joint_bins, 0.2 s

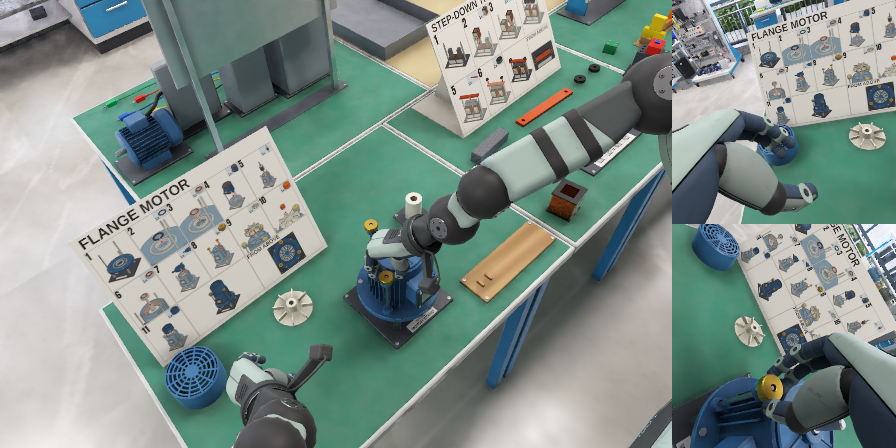R joints 121 17 56 104 42 10 -27, 532 -24 184, 0 0 -100, 92 39 0, 14, tips 8 25 103, 21 53 106, 4 50 104, -8 36 47. L joints 126 65 59 128 54 23 3, 503 225 229, 22 -46 -86, -90 -43 0, 38, tips 13 -14 104, 20 -65 106, 5 -65 106, -8 -34 56. Torso joints 747. Base. Camera 179 297 902, 53 -35 -77, -64 -76 -10

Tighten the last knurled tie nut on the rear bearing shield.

128 129 127 129 125 127 122 1 121 114 136 130 137 132 128 133 131 128 128 128 128 128 128 128 128 128 128 121 128 128 128 128 128 128 128 128 128 128 128 128 128 128 128 128
